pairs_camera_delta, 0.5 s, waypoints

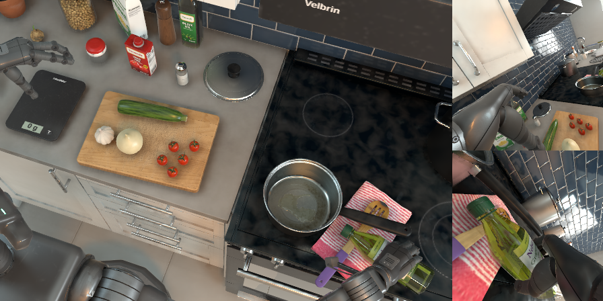R 432 290 1255, 46 39 80, 54 -83 10, 60, tips 16 9 124, 21 83 125, 3 85 125, -12 87 122, -28 87 110. L -389 -164 1095, 52 32 79, -73 64 22, 96, tips 15 12 123, 23 -106 124, 6 -106 125, -10 -40 66, -21 -39 60. Camera 1290, 1 -45 -90

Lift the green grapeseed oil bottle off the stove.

R: position x=-35 y=-40 z=-72 rotation rx=+0.1 ry=+0.0 rz=+0.0 grip=-17 thumb thumb_x=+1 thumb_y=+39 thumb_z=-8 index index_x=-1 index_y=-20 index_z=-2 middle middle_x=+0 middle_y=-11 middle_z=-1 ring ring_x=+0 ring_y=-5 ring_z=+0 little little_x=+0 little_y=-2 little_z=+0 | L: position x=-1 y=+1 z=+0 rotation rx=+0.0 ry=+0.1 rz=+0.0 thumb thumb_x=+0 thumb_y=+0 thumb_z=+0 index index_x=-1 index_y=+0 index_z=+0 middle middle_x=+0 middle_y=+0 middle_z=+0 ring ring_x=+0 ring_y=+0 ring_z=+0 little little_x=+1 little_y=+1 little_z=+1
